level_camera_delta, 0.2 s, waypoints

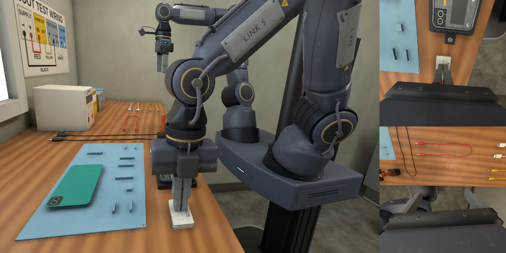R -122 15 942, 0 100 0, -32 0 95, 110. L 0 243 331, 0 100 0, 97 0 22, 2. Camera 1085, 2 27 96, 100 -7 0

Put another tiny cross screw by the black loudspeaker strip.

R500500500 L500500501500500500504
